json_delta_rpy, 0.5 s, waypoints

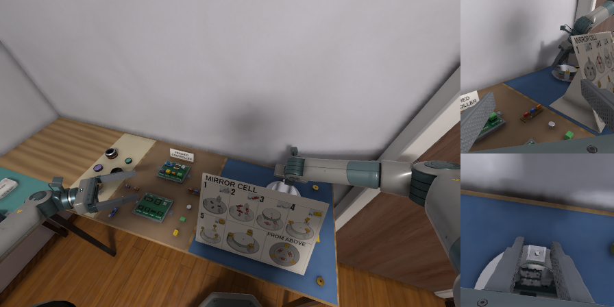R 667 -234 812, 44 -12 -89, -25 -97 0, 40. L 503 379 971, 43 -89 -16, -86 -46 22, 128. Base. Camera 134 5 1570, 67 3 -74, 5 -100 0

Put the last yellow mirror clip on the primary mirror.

{"right": {"position": {"x": -21.1, "y": -19.1, "z": 44.3}, "rotation": {"roll": -0.2, "pitch": -0.6, "yaw": 17.3}}, "left": {"position": {"x": 0.2, "y": 0.2, "z": -0.2}, "rotation": {"roll": 0.1, "pitch": 0.0, "yaw": 0.0}}, "base": {"forward": 0.1, "left": 0.0, "turn_left": 0.0}}
